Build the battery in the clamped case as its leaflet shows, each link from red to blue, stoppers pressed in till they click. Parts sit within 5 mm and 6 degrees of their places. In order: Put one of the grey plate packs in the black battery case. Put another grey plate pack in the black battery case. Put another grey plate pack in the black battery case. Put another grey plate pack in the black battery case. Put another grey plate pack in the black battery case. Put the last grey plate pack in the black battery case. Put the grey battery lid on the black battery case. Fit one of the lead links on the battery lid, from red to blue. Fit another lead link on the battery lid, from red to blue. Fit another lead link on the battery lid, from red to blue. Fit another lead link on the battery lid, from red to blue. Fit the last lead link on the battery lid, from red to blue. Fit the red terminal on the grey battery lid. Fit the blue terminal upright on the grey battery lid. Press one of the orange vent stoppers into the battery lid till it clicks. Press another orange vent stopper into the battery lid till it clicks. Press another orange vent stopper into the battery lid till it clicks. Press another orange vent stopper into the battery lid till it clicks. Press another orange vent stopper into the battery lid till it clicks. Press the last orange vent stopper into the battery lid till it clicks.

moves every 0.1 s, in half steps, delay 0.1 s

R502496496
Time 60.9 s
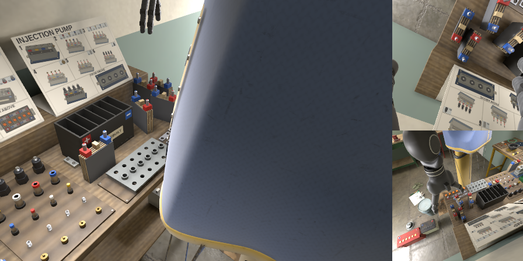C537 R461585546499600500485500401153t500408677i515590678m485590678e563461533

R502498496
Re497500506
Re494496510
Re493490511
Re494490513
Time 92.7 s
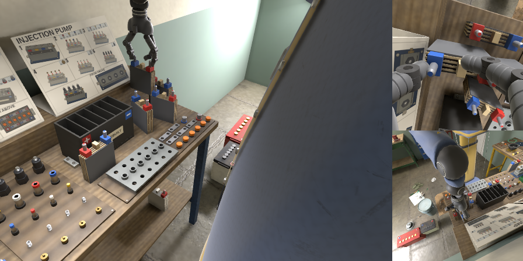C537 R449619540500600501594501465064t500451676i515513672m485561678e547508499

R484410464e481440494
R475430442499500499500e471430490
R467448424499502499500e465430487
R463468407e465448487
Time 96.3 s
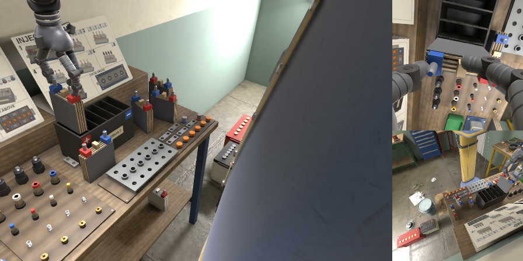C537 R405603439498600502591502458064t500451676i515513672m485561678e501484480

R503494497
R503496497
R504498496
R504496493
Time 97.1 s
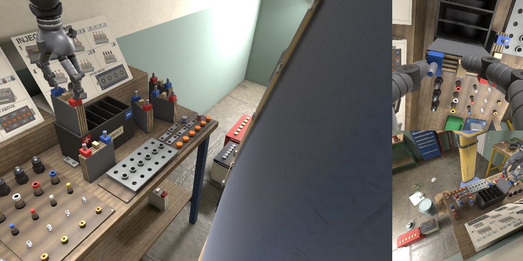C537 R406606439498600502591502458064t500451676i515513672m485561678e501486480

hold
hold
R503496497
R503508497
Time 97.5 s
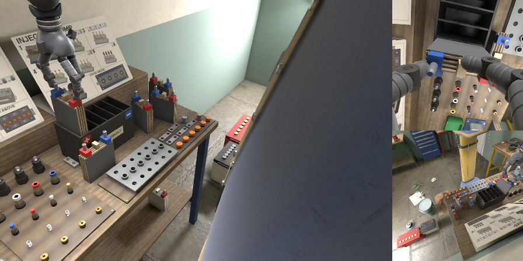C537 R406607439499600501591502458064t500451676i515513672m485561678e500486480

R501526496e487522496
R500542497499500499500e481530494
R500560500e483538495
R500570500499500499500e483546495
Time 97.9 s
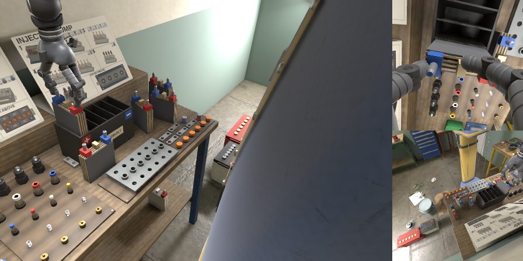C537 R405615439499600501591501458064t500451676i515513672m485561678e498490480

R501574499499500499500e480550492
R501568499499500499500e478550491
R503564500500500497500e480544492
R503554500e486534495
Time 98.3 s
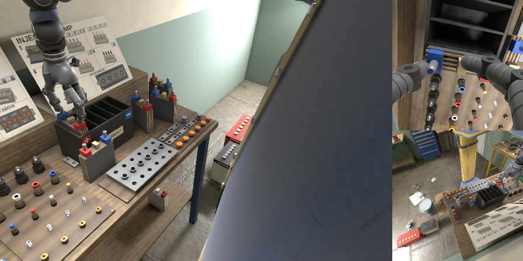C537 R405631439501600500591499459063t500452676i515513672m485561678e495499478

R504540501
R504524501
R504508501
hold
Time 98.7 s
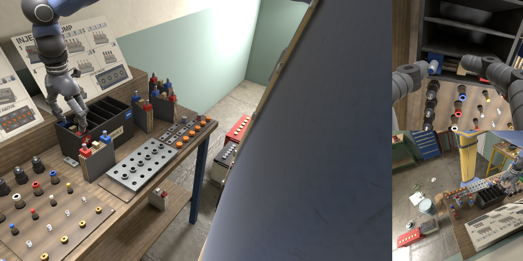C537 R404639439501600500591499458063t500452676i515513672m485561678e492504477

R506500500
R506500500500500500500
hold
hold
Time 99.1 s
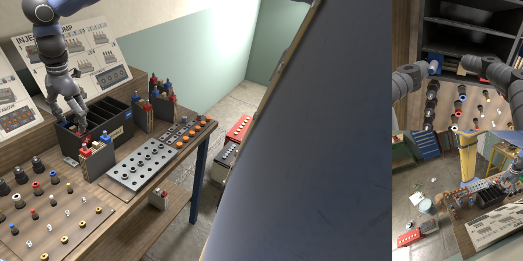C537 R404639439501600500591499458063t500452676i515513672m485561678e492504477

R506506500t500515498m500477499
Rt500499500m500500501
R506502500t500498500i500502500m500501500
R506496500t500497500i500503500m500502500
R507476501t500497500i500505500m500503500
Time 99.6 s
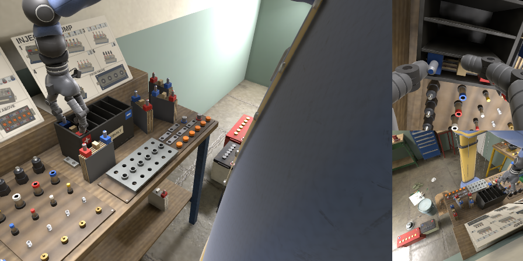C537 R404639439501600500591499458066t500450676i515513672m485563678e492505477

R510456507t500493500i500515503m500507500
R531440528t500484500i500534505m500515500
R556440554500498500500t500487500i500541505m500512500
R581456577500496500500t500493500i500532503m500505500e587474544
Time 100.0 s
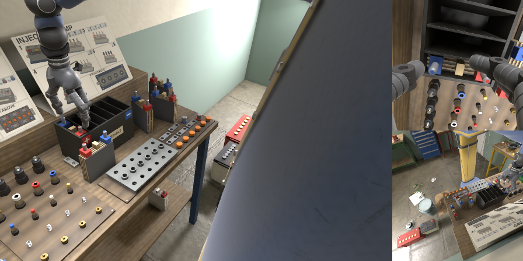C537 R407632442501600500591499458087t500441677i515530675m485571678e497500480

R592474592i500518501m500497500e603478548
R596486599500498500500t500501500i500508500m500495500e610490546
R596492599500496500500m500494500e611498542
R598494598m500493500e606502535
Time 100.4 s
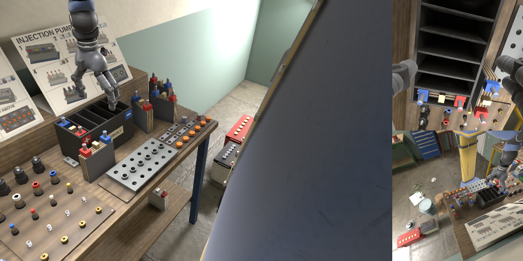C537 R425626461500600500592500460111t500435676i515562678m485574678e519495490

R599496599501496499500m500493500e607504531
R598500598m500493500e604508525
R598504598501498499500e603512521
R598510598501496499500e597514516
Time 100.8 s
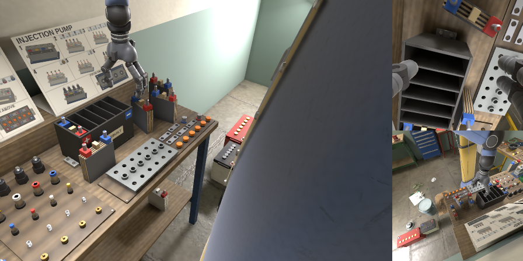C537 R445626482500600500593500463107t500435676i515563678m485566678e542495497

R596514596500496500500e595516511
R595520595e588518508
R592522589500498500500e582536505
R574522573e562538503
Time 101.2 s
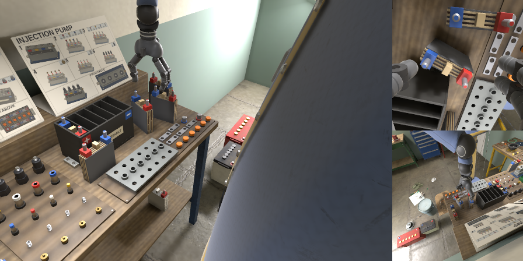C537 R465630503500600499594500465106t500435676i515563678m485564678e563498500

R556518554503498500500
R531506528
hold
hold
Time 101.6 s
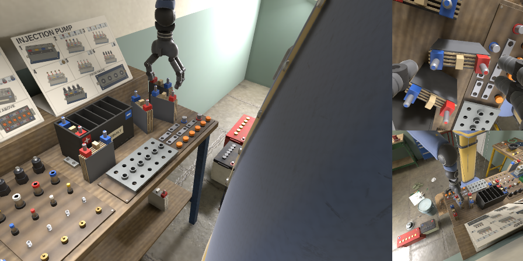C537 R477634515500600500594500467106t500435676i515563678m485564678e575503500

R498496496
R500498497
R501504496500494500500
R501512490500488500500
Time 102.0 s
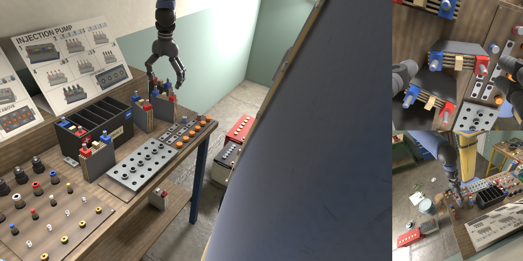C537 R477634515500600500594500467106t500435676i515563678m485564678e575503500

R501524490500488500500
R500532492500490500500
R500530494
R501522496
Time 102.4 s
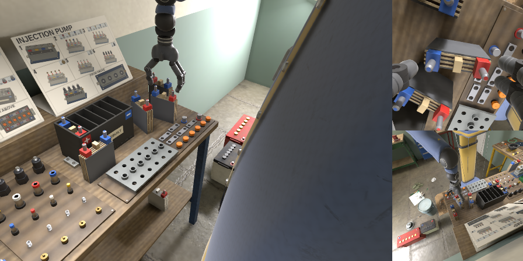C537 R477639514500600500597500474106t500435676i515563678m485564678e573505500

R500510497
hold
R503496497
hold
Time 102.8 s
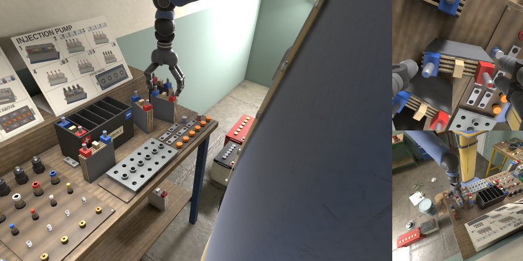C537 R477643514500600500597500475106t500435676i515563678m485564678e572506500

Rt500502500i500497500m500497500
Rt500510500i500489500m500489500
Rt500510500i500488500m500488500
Rt500509500i500488500m500488500
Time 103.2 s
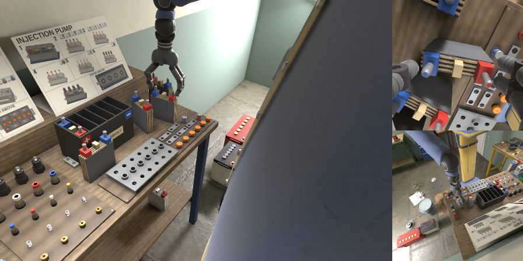C537 R477643514500600500597500475099t500438676i515560678m485560678e572506500

Rt500494500i500488500m500501500
Ri500488500
Ri500488500
Rt500506500i500498500m500496500
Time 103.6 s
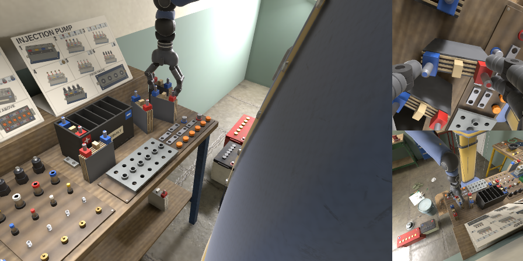C537 R477643514500600500597500475090t500439677i515544678m485558678e572506500

Rt500521499i500492498m500485499
Rt500534496i500484496m500475498
Rt500534495i500480495m500472497
Rt500536493i500481495m500466495
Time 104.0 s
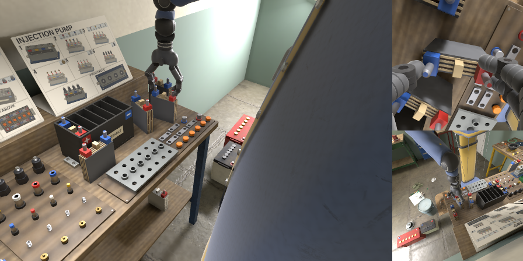C537 R477643514500600500597500475077t500445677i515533676m485557678e572506500

Rt500535493i500487497m500462495
Rm500459494
Ri500497500
hold
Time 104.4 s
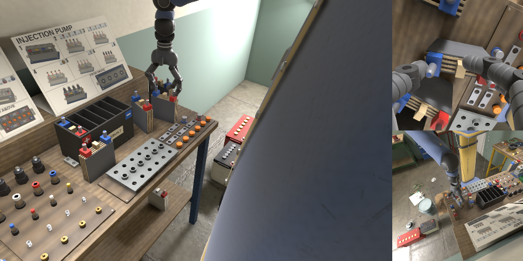C537 R476643514500600500597500475065t500449677i515514672m485560678e572506500

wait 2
R503492494
R503482494
R501470496
R499446499
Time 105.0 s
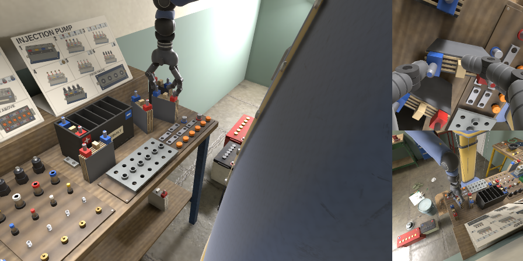C537 R477642514500600500597500475064t500450677i515513672m485561678e572506500

R499422499
R498402496t500531493m500456494e513470498
R500382494e511464497
R495372493
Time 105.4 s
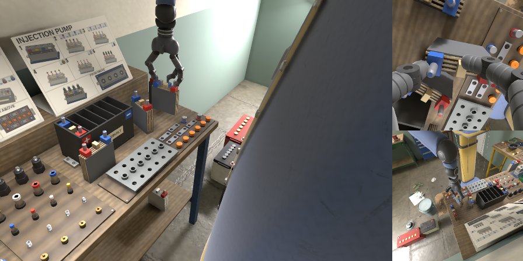C537 R477628514499600500597501475064t500451677i515513672m485561678e577502500

R493378490
R484392482
R469408469499502499500
R451430453499504499500e449470499
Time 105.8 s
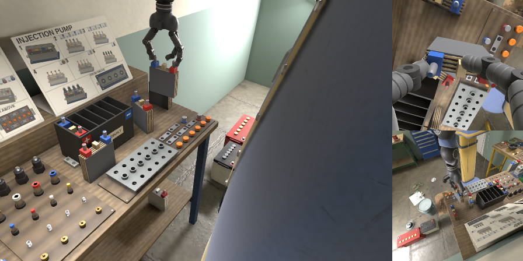C537 R475606512499600501597501475064t500451677i515513672m485562678e580496499

R437450439500506497500e432472500
R423468424500506500500e421470498
R417478416500506500500e413462494
R416482414500506500500e406462490
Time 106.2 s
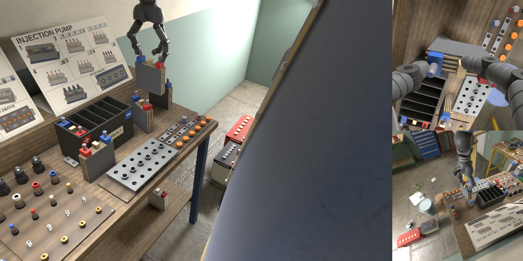C537 R461599499500600501596501470064t500451677i515513672m485562678e569490499

R416482414500506500500e403470487
R415484412499508501500e405484486
R414482413499508501500e404488483
R416484415499506501500e403490479
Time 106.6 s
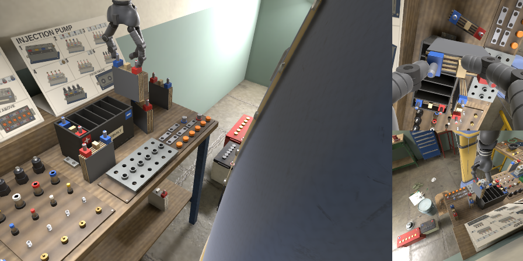C537 R443597482500600502594501465064t500451677i515513672m485562678e549483496

R414484413500506503500e406492476
R420488416500506503500e410496474
R427492422500506503500e414500473
R439498439499504501500e431504478
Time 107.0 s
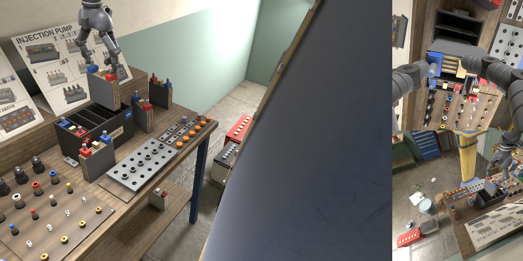C537 R425597465499600502592502461064t500451677i515513672m485562678e528481491

R456506454499504501500e444510481
R475510469e464514489
R486508482e478514494
R495502490e487512496
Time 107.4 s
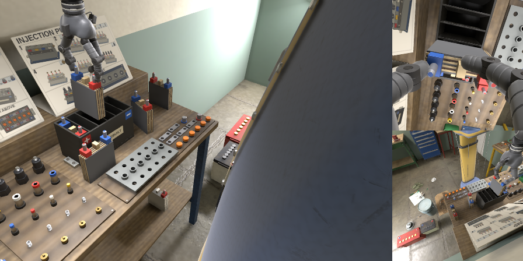C537 R417600456499600502591502459064t500451677i515513672m485562678e516482487

R500498494e497508500
Re500504500
hold
hold
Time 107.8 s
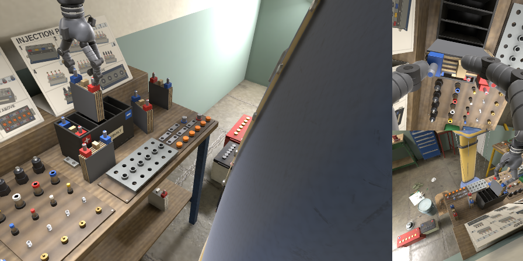C537 R416602456498600502591502459064t500451677i515513672m485562678e515483487

hold
hold
hold
hold
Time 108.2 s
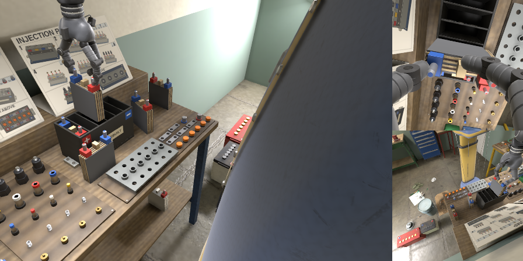C537 R416602456498600502591502459064t500451677i515513672m485562678e515483487

R503492497
R503496497
R503498497
R503496497
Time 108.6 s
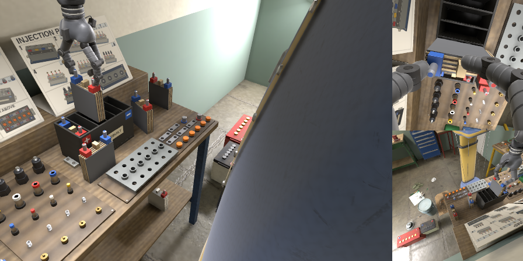C537 R416603456499600502591502459064t500451677i515513672m485562678e515483487

R503494497
R503494497
R501496496
R501498496
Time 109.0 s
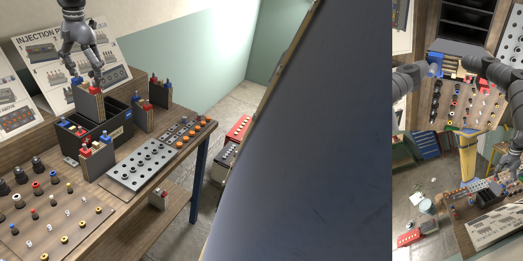C537 R416604456499600502591502459064t500451677i515513672m485562678e515484487

R503496494
R505494494
R504496496
R503498497499500499500
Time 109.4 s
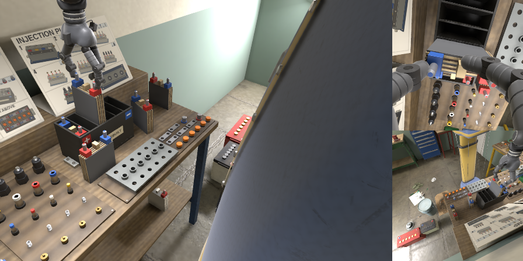C537 R417605456499600502591502459064t500451677i515513672m485562678e515485487

hold
hold
R501490496
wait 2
R501496496
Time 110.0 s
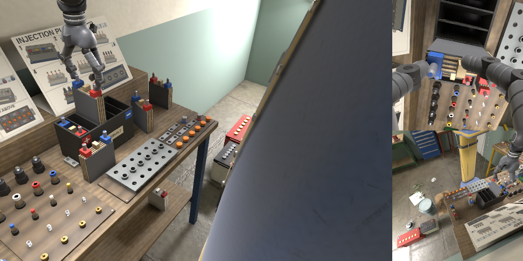C537 R417607456499600501591502459064t500451677i515513672m485562678e515486487

R501508496
R501526499e484520496
R501542499499500499500e481530497
R501558499e477540495
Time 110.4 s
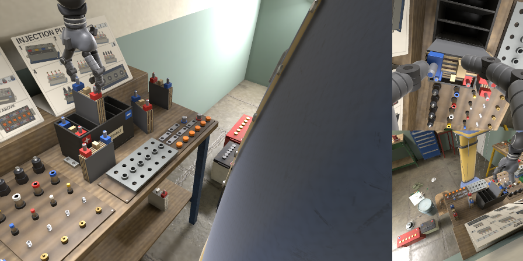C537 R416610456499600501591501459064t500451677i515513672m485562678e514488487

R500570497497500497500e477544495
R500574497e476546494
R500572497e479548494
R501562499499500499500e483540495
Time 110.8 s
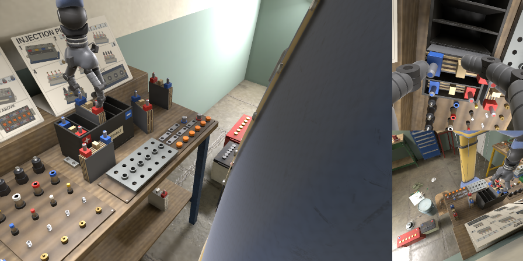C537 R416626456501600500591499459064t500451677i515513672m485561678e509496486

R503550497
R503530497
R503516497
R501504496
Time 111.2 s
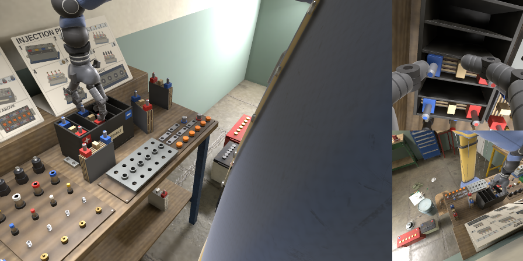C537 R416639457502600500591498459064t500451677i515513672m485561678e506502485

R503500494
hold
hold
R501504496t500516498m500477499
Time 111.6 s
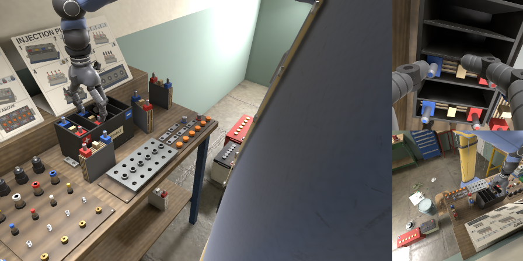C537 R415639457501600500591499459064t500451677i515513672m485562678e506503485

Rt500499500m500499500
R504502496t500498500i500502500m500501500
R504496496t500497500i500503500m500502500
R503480497501500499500t500497500i500505500m500503500
R507462501t500493500i500515503m500508500
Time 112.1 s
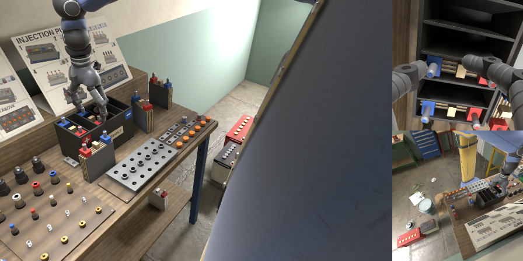C537 R416639457501600500591499459070t500448677i515515672m485564678e506503485

R526448522500504500500t500484500i500534505m500515500
R551446544500510500500t500488500i500541505m500512500e561474526
R575458572500514500500t500494500i500532503m500504500e584478533
R589476584500516500500i500518501m500497500e599494537
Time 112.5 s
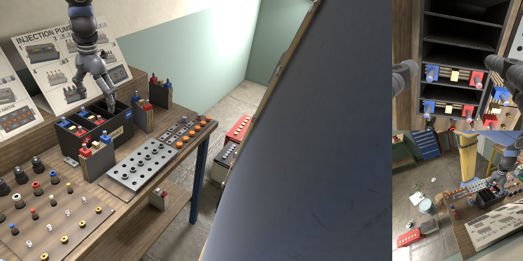C537 R422630463501600500589499455108t500435677i515551678m485578678e514499489

R595494592500518500500i500507500m500495500e602508534
R595504592500520500500m500494500e599510528
R594516589500520500500i500502500m500494500e597512524
R590522585500518500500m500493500
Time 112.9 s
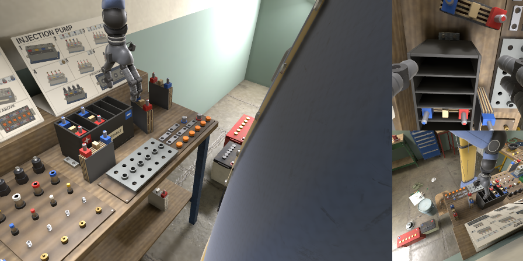C537 R442629483500600500582500443110t500435677i515563679m485572678e536498496

R574520568501514499500m500493500
R552514547503510500500
R526506522
R510500507
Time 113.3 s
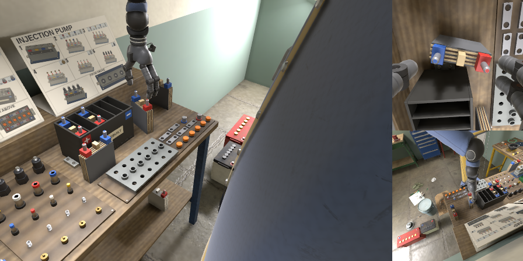C537 R455634496500600500577500436107t500435677i515564679m485565678e552501499

hold
hold
R502504491
R505514488
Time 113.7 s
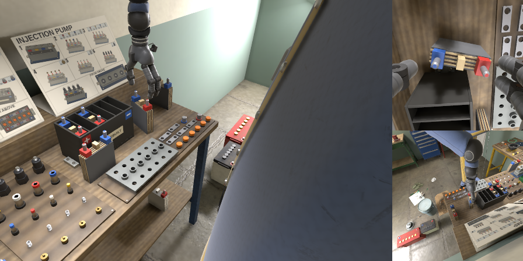C537 R456634497500600500577500436107t500435677i515564679m485564678e553501499

R505528488
R504534493
R501530496
R500520497500500500500
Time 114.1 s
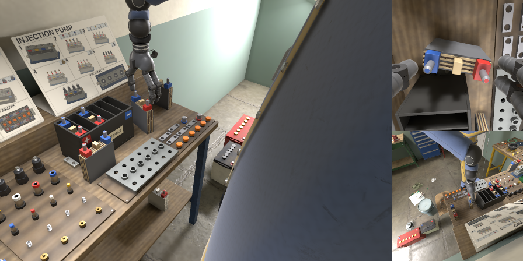C537 R456640495500600500577500436107t500435677i515564679m485564678e552504499

hold
R503500497
hold
hold
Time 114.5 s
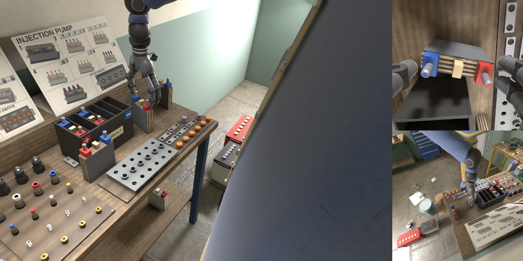C537 R456643495500600500577500436107t500435677i515564679m485564678e551505499

Rt500502500i500498500m500496500
Rt500510500i500490500m500489500
Rt500510500m500488500
Rt500509500i500489500m500488500
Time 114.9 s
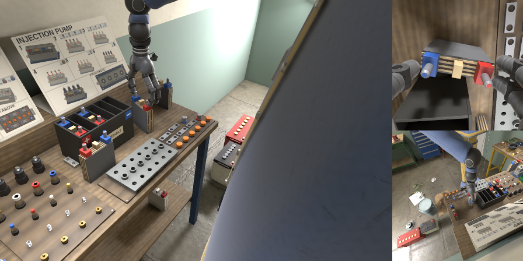C537 R456643495500600500577500436095t500440677i515558679m485558678e551505499

Rt500494500i500489500m500501500
Ri500489500
Ri500488500
Ri500488500
